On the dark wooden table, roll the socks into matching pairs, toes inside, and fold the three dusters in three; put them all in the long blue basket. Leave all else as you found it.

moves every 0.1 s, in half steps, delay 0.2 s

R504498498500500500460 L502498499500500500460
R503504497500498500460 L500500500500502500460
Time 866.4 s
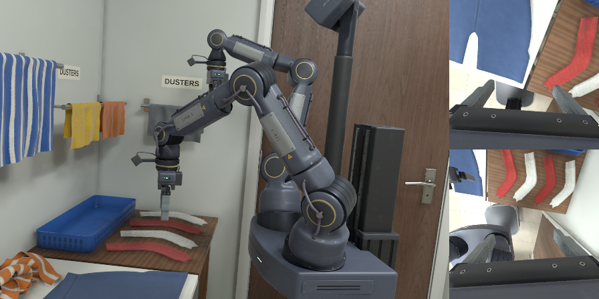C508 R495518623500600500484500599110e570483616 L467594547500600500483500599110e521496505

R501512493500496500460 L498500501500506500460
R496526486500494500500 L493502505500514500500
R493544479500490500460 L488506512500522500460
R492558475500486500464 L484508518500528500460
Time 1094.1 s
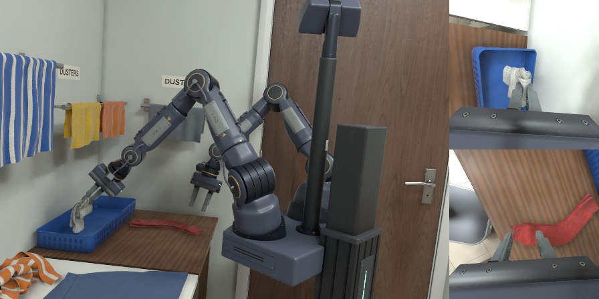C508 R486616643473595482411483542044e556504663 L395603591433574506426433506008e487500583

hold
hold
L502496499
hold
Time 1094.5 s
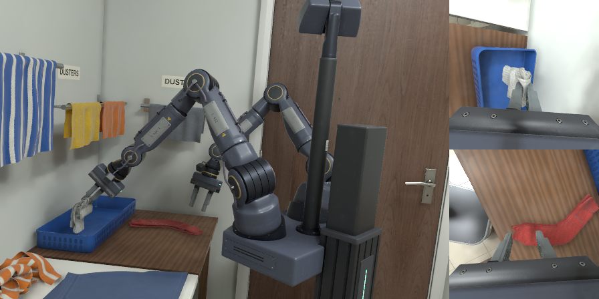C508 R486616643473595482411483542044e556504663 L395603591433574506426433507008e487500583

hold
hold
hold
hold
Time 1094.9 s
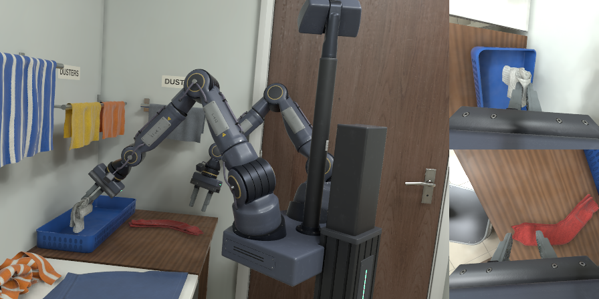C508 R486616643473595482411483542044e556504663 L395602591433574506426433507008e487500583

hold
hold
L500506500
L496516502501500497500
L491526504
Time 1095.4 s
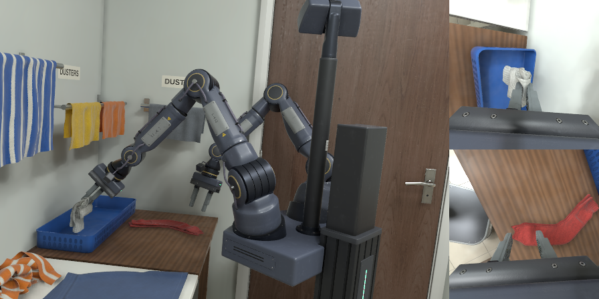C508 R486616643473595482411483542044e556504663 L395602591433574506426433507008e487500583

L488534507501500497500
L483534507501500497500
L479532507500500496500
L476528504500500496500
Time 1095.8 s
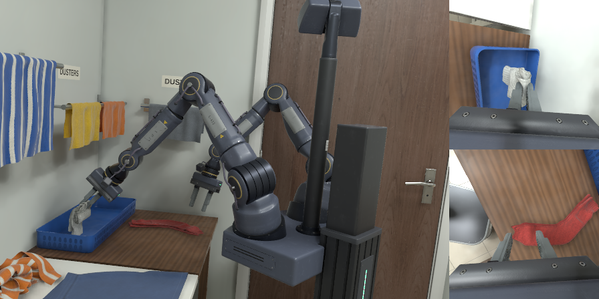C508 R486616643473595482411483542044e556504663 L393609593434575506425434506008e481505584

L471528504499500494500
L469526504
L469524504500500496500
L471524504499498494500
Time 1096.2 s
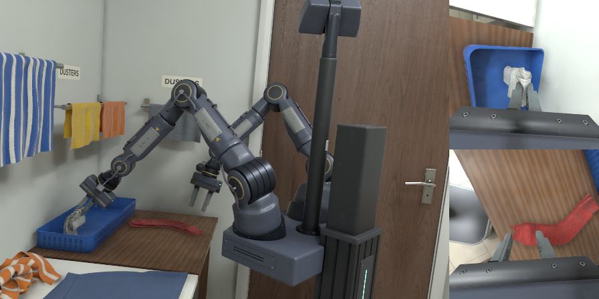C508 R486616643473595482411483542044e556504663 L388614593437577506423437507008e477509585

L470524502499498494500
L471526504499500492500
L471524499499500492500
L477518501499500494500
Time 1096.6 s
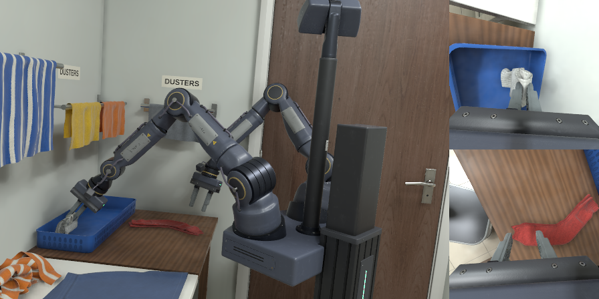C508 R486616643473595482411483542044e556504663 L381620595440580505420440507008e472517587

L483512501500500496500
L492506501
hold
hold
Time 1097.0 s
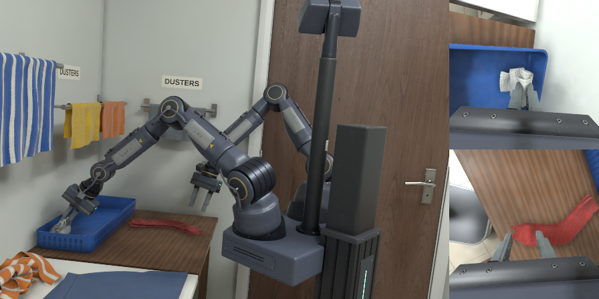C508 R486616643473595482411483542044e556504663 L376624595444583505417444507008e467523588

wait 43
L506500499
L510504498
L515506500501500497500
L519508498
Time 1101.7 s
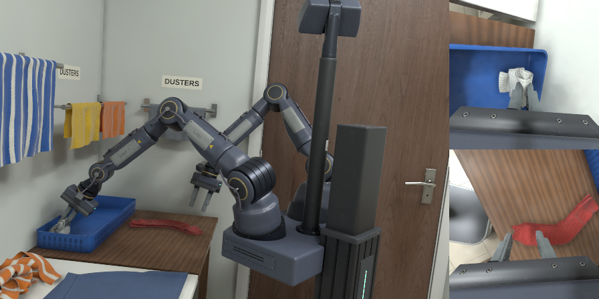C508 R486616643473595482411483542044e556504663 L376625595444583505417444507008e467523588

L523512499501500497500
L523514499500500496500
L523514499499500494500
L523514497499500494500
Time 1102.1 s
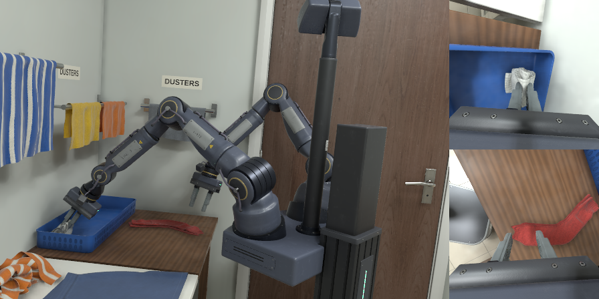C508 R486616643473595482411483542044e556504663 L379627595446584505417445507008e467523587

L521516498499500492500
L518518497499500492500
L514514498499500492500
L513510499
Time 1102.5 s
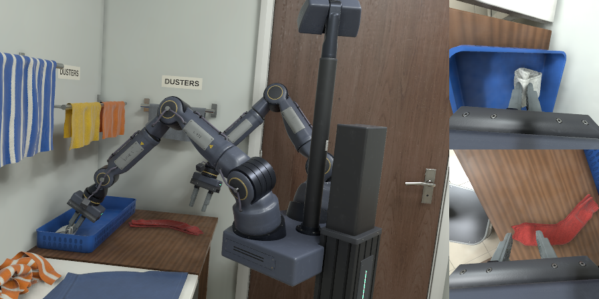C508 R486616643473595482411483542044e556504663 L383630594450586505414449507008e467523587

L506502499501500497500
L504500500
hold
hold
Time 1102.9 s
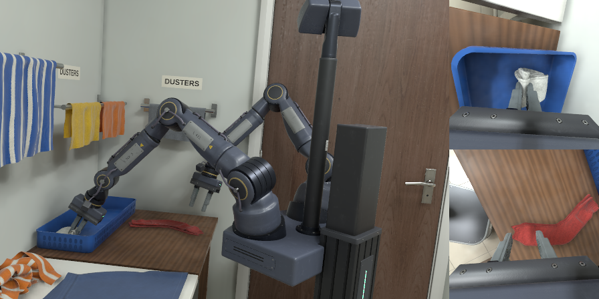C508 R486616643473595482411483542044e556504663 L385633594453588505412453508008e467524587

hold
hold
L510500498499500492537e497504499
L518504497497498484500e498504501
L523504497498498479500
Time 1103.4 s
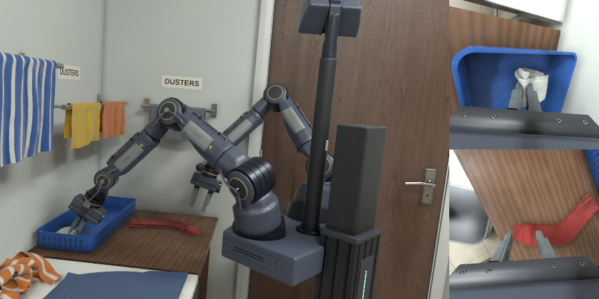C508 R486616643473595482411483542044e556504663 L386633594455589504411454508008e466524587

L523502499497500477500
L523500499499500477500
L521496498498500481500
L514486498
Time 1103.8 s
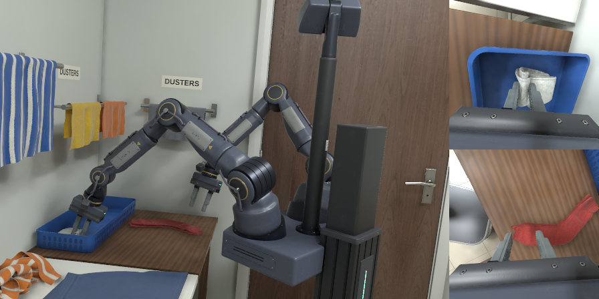C508 R486616643473595482411483542044e556504663 L390634594469595502405469508032e466525587

L508472499500500500500
L506460499501500508500
L508454499501500517500
L515450500501500523500
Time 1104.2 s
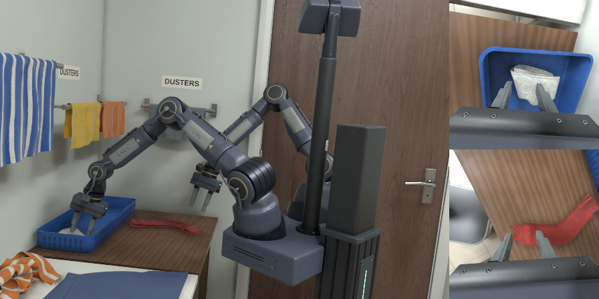C508 R486616643474595482411483542044e556504663 L392631594472596502404472508045e466523587

L522450500502500525500
L516466497501500517500
hold
L502498499
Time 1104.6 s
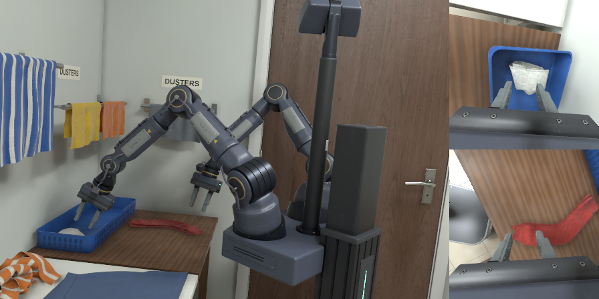C508 R487616643473595482411483542044e556504663 L395621593458591504410458508045e474513586

hold
hold
L500502500501496497500
L498506501501492493500
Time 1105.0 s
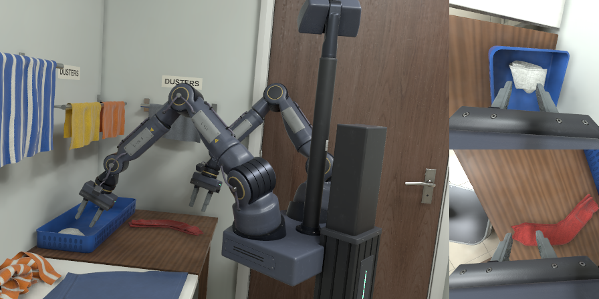C508 R486616643473595482411483542044e556504663 L395621593457590503410457508045e475512586

L494514502501486487500
L492520501501482482500
L490522502500480480500
L492522501500480480500
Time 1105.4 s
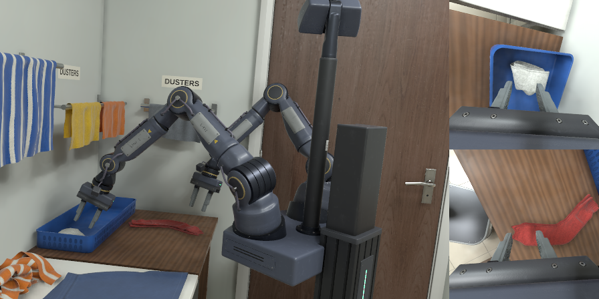C508 R486616643473595482411483542044e556504663 L393623594464593501407464500045e473516589

L494524502501484482500
L498526501502490488500
L500528500501496493500
L501528502500498496500
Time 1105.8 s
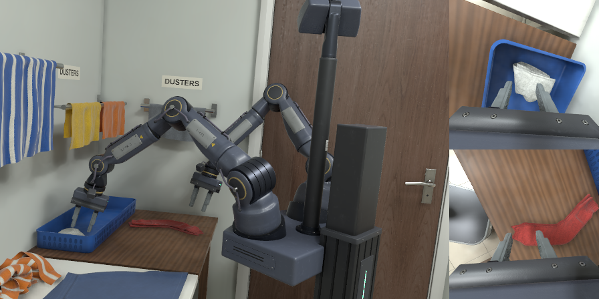C508 R486616643473595482411483542044e556504663 L392629594476597497404476489045e469524591

L502528499
L502526499501500497500
L502520499
L503514501
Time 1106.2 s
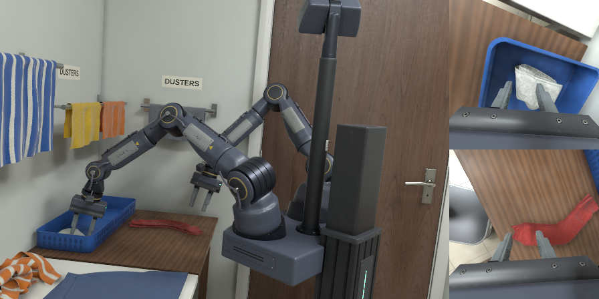C508 R486616643473595482411483542044e556504663 L392634594478598497403478488045e467528592

L503506501
hold
hold
L502498499
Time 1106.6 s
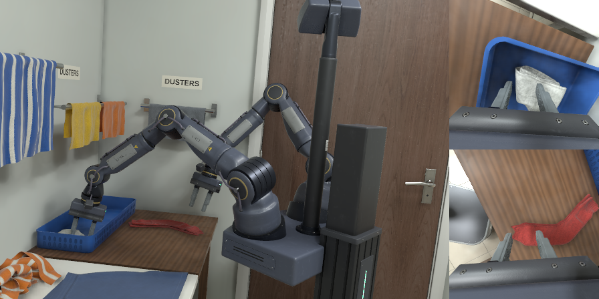C508 R486616643473595482411483542044e556504663 L392637594479598498403479488045e465530592

hold
hold
L502500499
L502502499
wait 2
L502500499
L502502499
hold
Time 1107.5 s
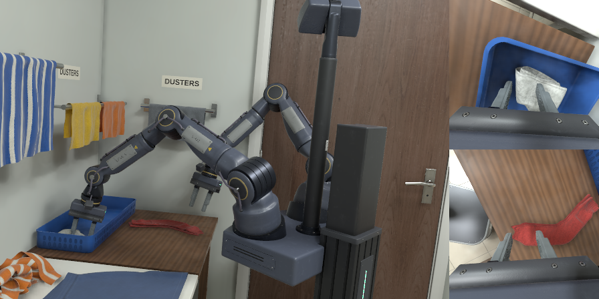C508 R486616643473595482411483542044e556504663 L392637594479598498403479488045e465531592

L502502499
hold
L502502499
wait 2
L502500499
hold
L502502499
L502504499
hold
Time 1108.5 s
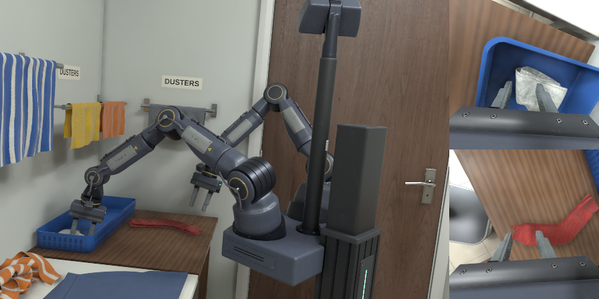C508 R486616643473595482411483542044e556504663 L391638594479598498403478488045e465531592

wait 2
L501502497499500498460
L497502497499500498460
L492502497499500498460
L490502498499500498462
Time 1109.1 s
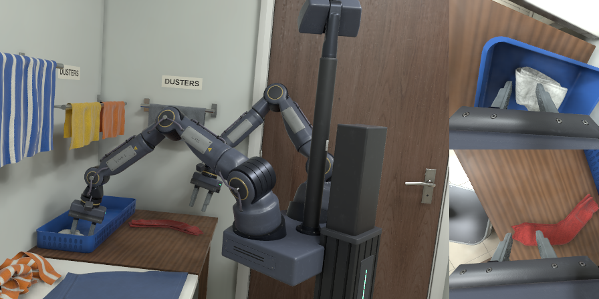C508 R487616643473595482411483542044e556504663 L391638594479598498403479488044e465531592

L490504498
L488504498
L488502497
hold
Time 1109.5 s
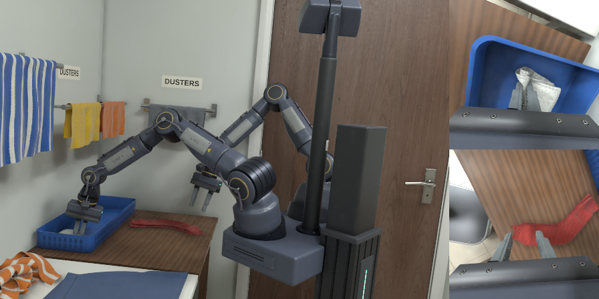C508 R487616643473595482411483542044e556504663 L388638594479598497403479488007e464533591

hold
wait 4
L500494500499502503500
L500488500501502506500
L498480501500504511500
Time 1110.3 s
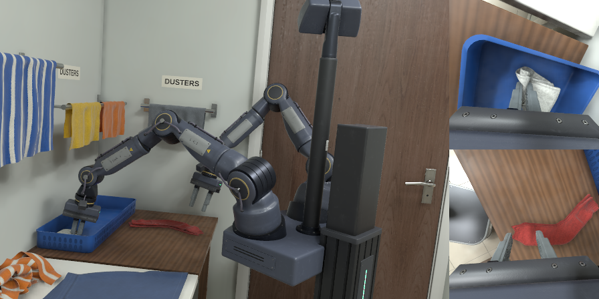C508 R487616643473595482411483542044e556504663 L387638594479598497403479488007e463534591

L496472500500506515500
L489464500498508520500
L486462502497510523500
L481466502498510525500
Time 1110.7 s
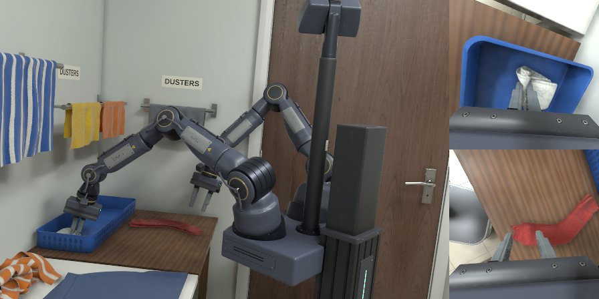C508 R486616643474595482411483542044e556504663 L386634594471596498405471491007e466529591

L479466502498510527500
L474470500499510529500
L473476503499510529500
L475482502499508524500
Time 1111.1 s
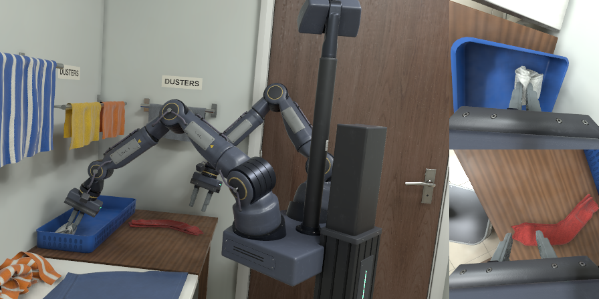C508 R486616643473595482411483542044e556504663 L382627594455589500411455498007e469524591

L481486502500506520500
L491492499
hold
hold
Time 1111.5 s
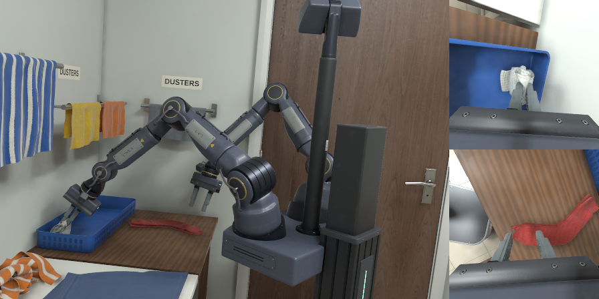C508 R486616643473595482411483542044e556504663 L377624595443582502418443503007e469523590

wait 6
L504502500501500497500
L506508499499498494500
L506516499500494489500
L509522501500492485500
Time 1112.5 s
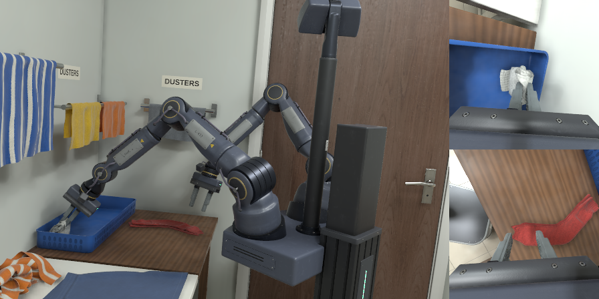C508 R486616643473595482411483542044e556504663 L377624595443582502418443502007e469523590

L511526500501492482500
L511526500501492482500
L508526499501490482500
L506524499501490482500
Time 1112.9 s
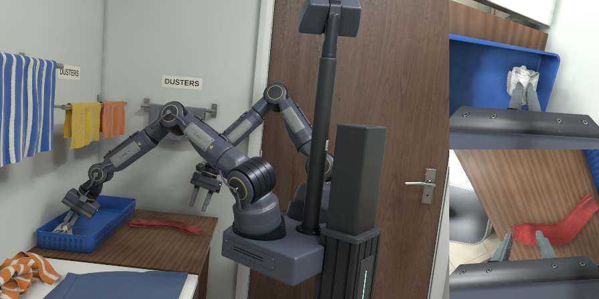C508 R486616643473595482411483542044e556504663 L378629595452588499412452498007e467527592

L506520499502492484500
L506514499502496488500
L504506498499498494500
hold
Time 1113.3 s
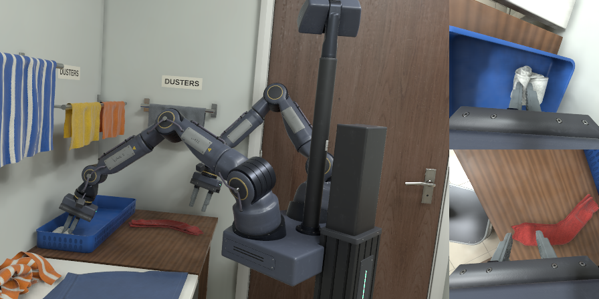C508 R486616643473595482411483542044e556504663 L379634595463593497408463492007e465533592

hold
hold
L509500501501500497538
L515500500501500493500
L520502500501500491500
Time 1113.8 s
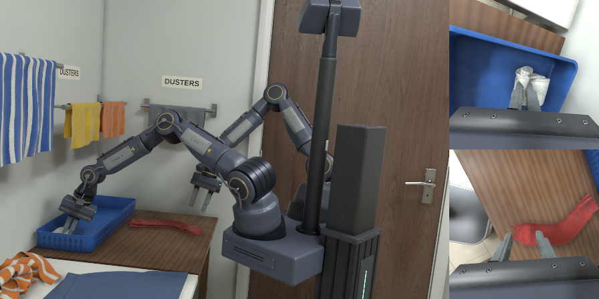C508 R486616643473595482411483542044e556504663 L379635595464593497407464492007e464534592

L522500500501500493500
L522500501502500495500
L520494500
L513486501500500500500
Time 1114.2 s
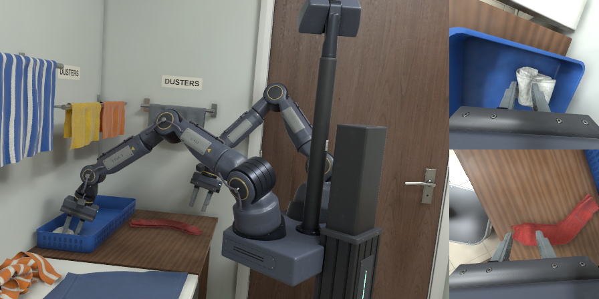C508 R486616643473595482411483542044e556504663 L382636595469595498405469492035e464533592

L509474501499500507500
L506462499497500514500
L511450500499500522500
L523442503498500527500
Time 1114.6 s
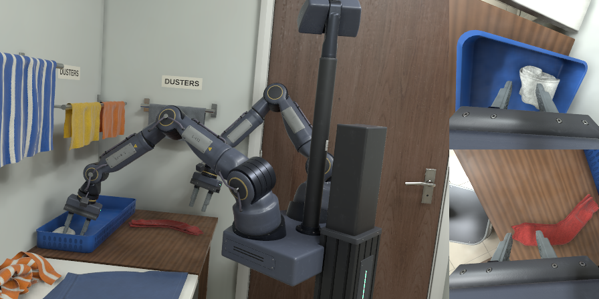C508 R486616643474595482411483542044e556504663 L385633595469595498405469492045e466530592

L534442503497500528500
L528460503
L513482499499500507500
L501498497
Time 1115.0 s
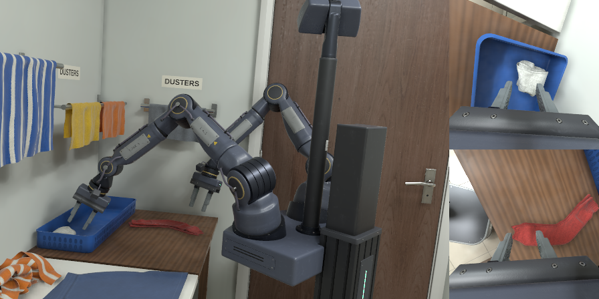C508 R487616643474595482411483542044e556504663 L390622596451587496413451493045e478518596

hold
hold
R503502501502502499500 L510494498500504500489
R499508503503504497500 L519490494500510500500
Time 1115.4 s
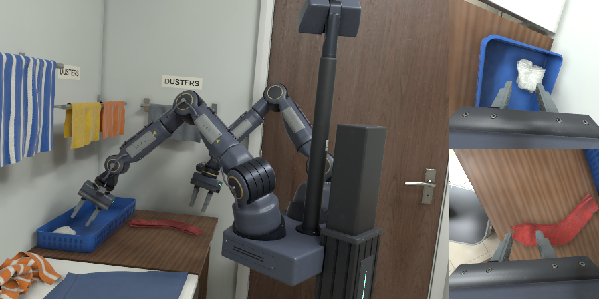C508 R486616643473595482411483542044e556504663 L390621596450587496414450493045e478518596

R496518506507508491500 L536480487500520500500
R494524511509512485500 L549474483500528500500
R491530515510514483500 L561468480500534500500
R492532517509516481500 L568466480500536500500
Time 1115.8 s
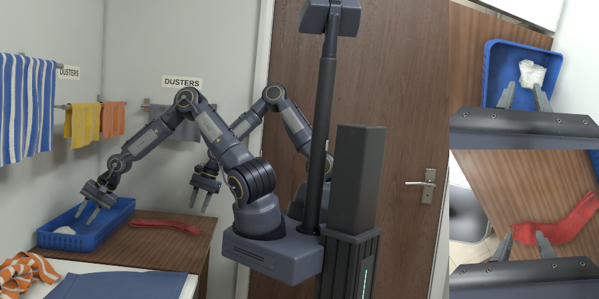C508 R486619644477596486412486545044e551505659 L395618594450587501413450501034e479509588

R493532514509514481500 L568466480500538500500
R493530514508512483500 L562470478497538499500
R495526509506510489500 L554480475497538497500
R497520508506508493500 L549490472497538497500
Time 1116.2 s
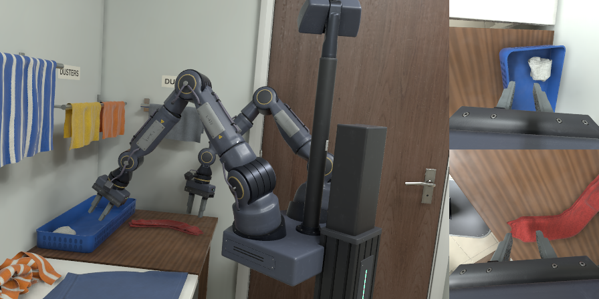C508 R484625647488599493415493552044e544509655 L406613590451586512416450520034e481499573

R499516503505504496500 L546496470498538494500
R499514503 L541496469498538494500
R502514504501500497500 L540496467496538495500
R502514504501502497500 L539498470497536497500
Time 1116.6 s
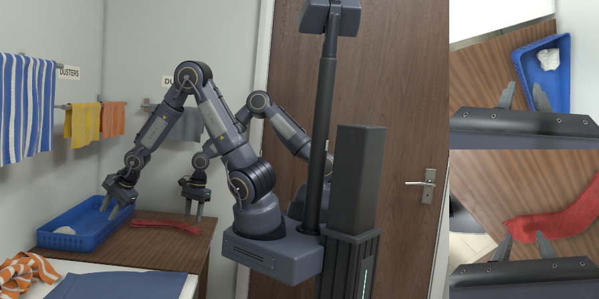C508 R483630648494600498418497556044e538513652 L417610584459588524425453546034e482494549

R502514504501502497500 L541498469496538495500
R501514502501502497500 L540498467496538495500
R501514502 L542498467496538495500
R499514503501500497500 L541498469497538497500
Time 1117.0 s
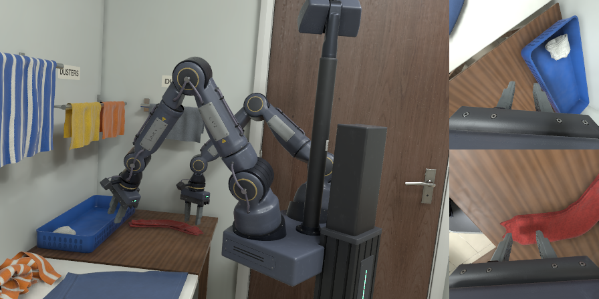C508 R482633649496600498418498557044e536515652 L425610578469590531439456566034e484494535

R499514503501502497500 L540498467497538497500
R501514502 L540498467496536495500
R501512502502502499500 L540500467496536495500
R502512504504500498500 L538498471497532497500
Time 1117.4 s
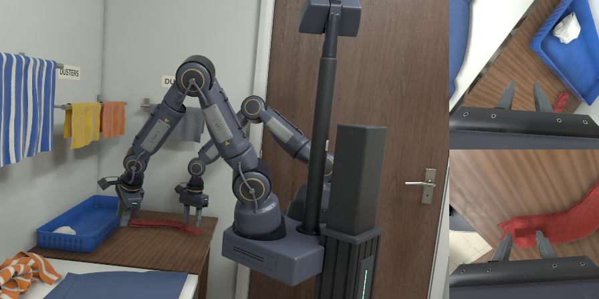C508 R482636649498600499419499558044e534518651 L433610571480591535458459581034e487494527

R501508502 L529498477497524497500
R503506501 L518498486497516499500
R502500499500502500500 L508500494
R502500499 L506500498500502500500
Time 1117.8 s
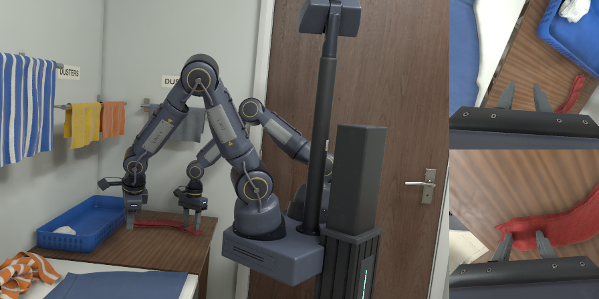C508 R482638650499600500419499558044e533519651 L439610566488592536473462588034e489493524

hold
hold
hold
R503502501
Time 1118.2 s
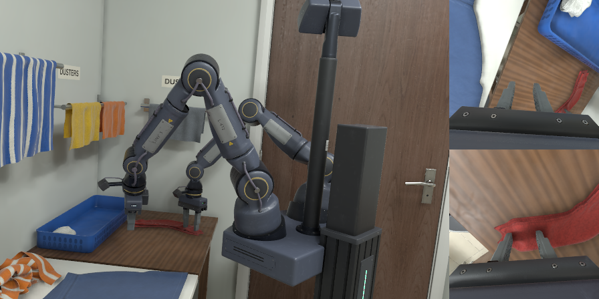C508 R482639650500600500419500559044e532520650 L440610565490593536475462589034e489493524

R503504501
R503506501
R502506499500500500497
R502506499500500500496
R503506501500500500508
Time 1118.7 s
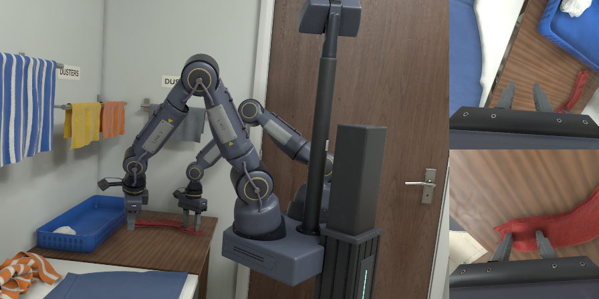C508 R482640650500600500419499559044e532520650 L440610565490593536475462589034e489493524

R503506501
hold
hold
hold
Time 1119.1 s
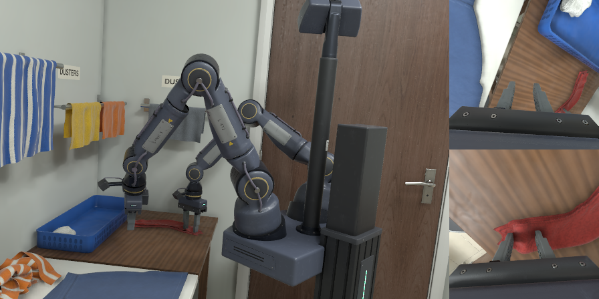C508 R482640650500600500419499559040e532521650 L440610565490593536475462589034e489493524

hold
R503506501500500500490
R499506503500500500490
R496504506500500500490
R491504510
R489506511
R491504510500500500490
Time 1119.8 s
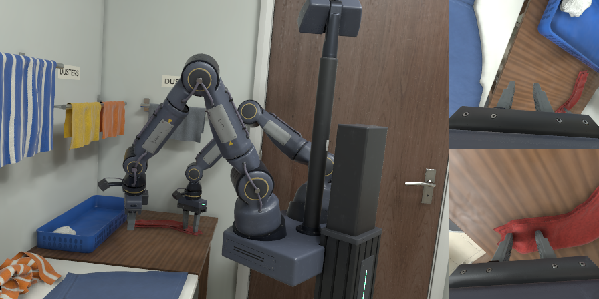C508 R481640650500600500419500559040e531522651 L440610565490593536475462589034e489493524

R492504508500500500490
R498506505500500500490
R501504502500500500490
hold
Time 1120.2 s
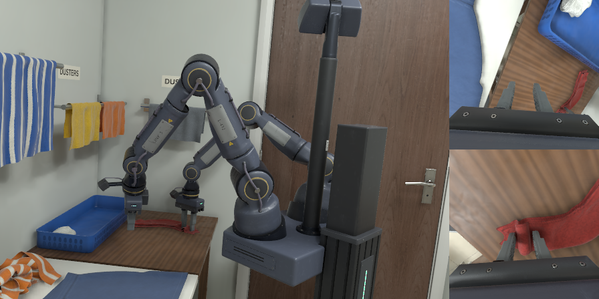C508 R478640652500600500419500559031e531523652 L440610565490593536475462589034e489493524

R503506501500500500490
R504504500500500500490
R504504500500500500493
R504506500500500500494
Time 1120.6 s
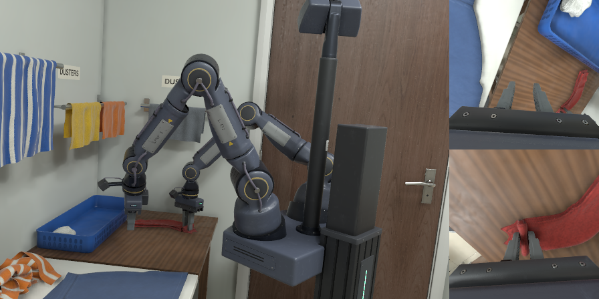C508 R478640652499600500419499559012e531523652 L440610565490593536475462589034e489493524

hold
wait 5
R502490499
R501480497499500498500
R497466497
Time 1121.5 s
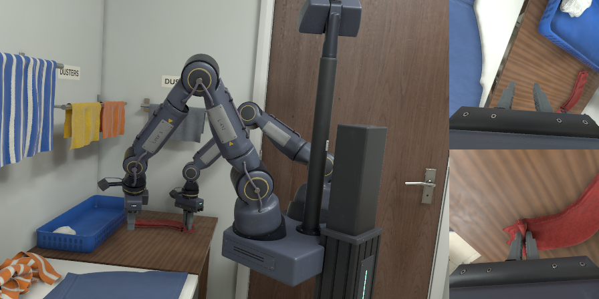C508 R478640652499600500419499559006e531523652 L440610565490593536475462589034e489493524

R492452497499502498500
R490444496500504500500
R489446494500506500500
R491454493498506501500
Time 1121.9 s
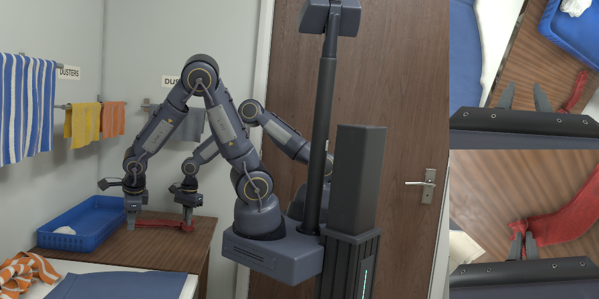C508 R477633652501600500420500560006e533519651 L440610565490593536475462589034e489493524

R493466494
R499482498500502500500
hold
hold
